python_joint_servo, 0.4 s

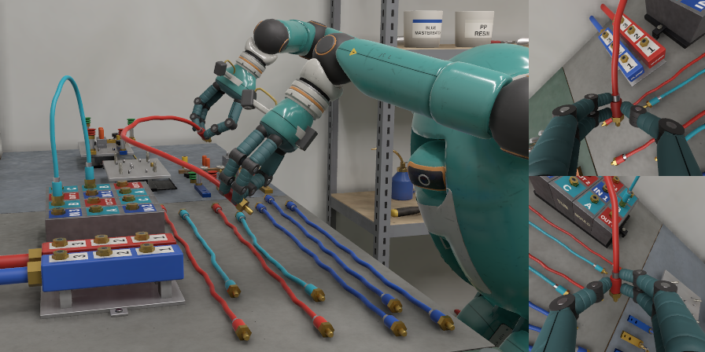R joints 115 86 -73 125 75 -74 114, 546 -216 183, 60 6 -80, 60 -70 40, 8, tips 0 -15 144, 12 11 146, -12 11 146. L joints 83 87 -40 127 66 -86 116, 542 296 166, 63 10 -77, -41 -80 -43, 9, tips 0 13 142, 12 -14 145, -12 -13 145. Torso joints 403. Base. Camera 661 1282 395, -15 -97 -20, -99 16 0
right.servo_j([2.015, 1.493, -1.269, 2.180, 1.313, -1.284, 1.989])
right.gripper.move(0.008)
right.move_thumb(0.000, -0.015, 0.144)
right.move_index(0.012, 0.011, 0.146)
right.move_middle(-0.012, 0.011, 0.146)
left.servo_j([1.450, 1.527, -0.689, 2.211, 1.156, -1.495, 2.029])
left.gripper.move(0.009)
left.move_thumb(0.000, 0.013, 0.142)
left.move_index(0.012, -0.014, 0.145)
left.move_middle(-0.012, -0.013, 0.145)
torso.move(0.403)
base.move(0.000, 0.000, 0.000)

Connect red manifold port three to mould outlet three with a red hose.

right.servo_j([1.904, 1.518, -1.270, 2.163, 1.144, -0.973, 2.178])
right.gripper.move(0.000)
right.move_thumb(0.000, 0.007, 0.133)
right.move_index(0.012, -0.007, 0.138)
right.move_middle(-0.012, -0.008, 0.137)
left.servo_j([1.336, 1.445, -0.662, 2.106, 0.949, -1.205, 2.151])
left.gripper.move(0.000)
left.move_thumb(0.000, -0.012, 0.129)
left.move_index(0.012, 0.008, 0.135)
left.move_middle(-0.012, 0.009, 0.135)
torso.move(0.404)
